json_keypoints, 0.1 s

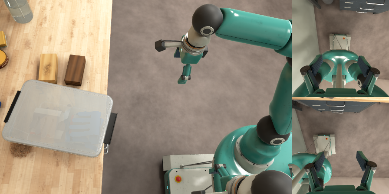R 423 -383 1155, 2 0 -100, 3 -100 0, 88. L 372 3 1180, 0 0 -100, 0 -100 0, 96. Camera 641 -7 1791, -14 -39 -91, -99 5 13
{"right": {"points": [421.2, -382.9, 1274.5, 421.6, -329.2, 1154.3, 425.2, -437.3, 1154.7]}, "left": {"points": [372.3, 3.2, 1300.0, 372.3, -54.8, 1180.0, 372.2, 61.2, 1179.9]}}

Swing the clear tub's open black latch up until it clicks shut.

{"right": {"points": [430.3, -372.7, 1258.6, 433.7, -319.9, 1138.0, 453.1, -426.1, 1140.5]}, "left": {"points": [372.0, 3.2, 1299.9, 372.1, -54.9, 1180.0, 372.1, 61.1, 1179.9]}}
